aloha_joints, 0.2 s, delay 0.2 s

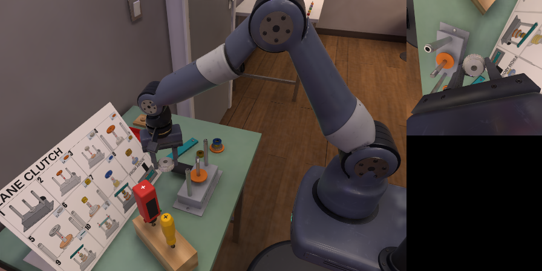R joints -9 45 77 0 59 -117, 558 84 939, -1 0 -100, 80 59 -1, 49. Torso joints 532. Base. Camera 204 578 1533, 32 -70 -64, -92 -40 -3
[-0.164, 0.785, 1.341, 0.005, 1.022, -2.045, 0.44, 0.532, 0.000, 0.000, 0.000]

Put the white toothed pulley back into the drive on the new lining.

[-0.130, 0.646, 1.458, 0.005, 1.049, -1.769, 0.35, 0.532, 0.000, 0.000, 0.000]
